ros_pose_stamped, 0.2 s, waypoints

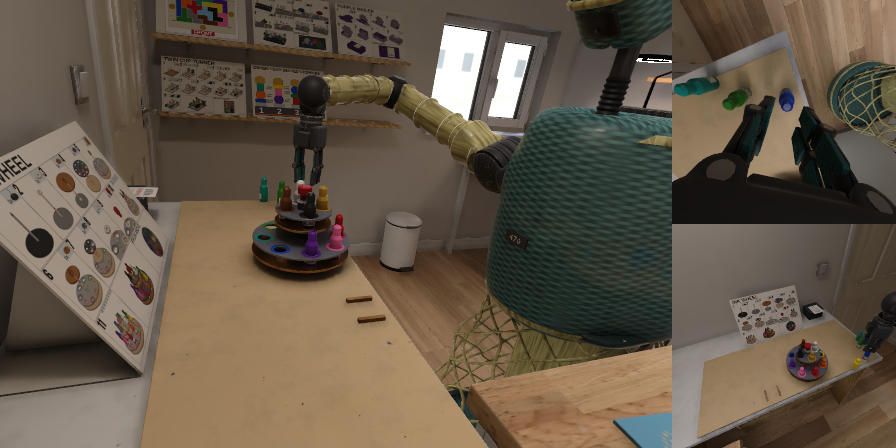R 566 -432 992, 0 1 -100, -77 64 0, 35. Camera 882 577 1282, -36 -86 -38, -93 35 9
pose: {position: {x: 0.5664, y: -0.4318, z: 0.9922}, orientation: {x: -0.423, y: 0.906, z: 0.001, w: 0.003}}
gripper: {position: 0.0348}

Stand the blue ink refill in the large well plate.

pose: {position: {x: 0.5666, y: -0.4324, z: 0.9837}, orientation: {x: -0.423, y: 0.906, z: 0.001, w: 0.003}}
